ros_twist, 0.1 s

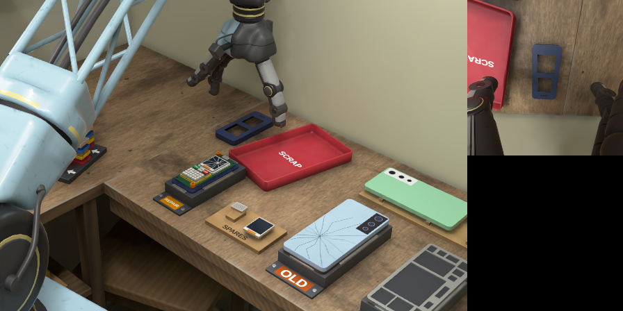R 875 205 72, 0 1 -100, 15 99 1, 152, tips 0 -89 176, 30 121 160, 0 86 178, -30 125 156. Camera -268 -545 806, 70 47 -53, 57 -82 2

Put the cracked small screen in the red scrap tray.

twist: {linear: {x: -0.037, y: -0.011, z: 0.011}, angular: {x: 0.00, y: 0.00, z: 0.00}}
gripper: {position: 0.134}
thumb: {thumb_x: 0.000, thumb_y: 0.037, thumb_z: 0.001}
index: {index_x: 0.000, index_y: 0.000, index_z: 0.000}
middle: {middle_x: 0.000, middle_y: -0.033, middle_z: 0.001}
ring: {ring_x: 0.000, ring_y: 0.000, ring_z: 0.000}
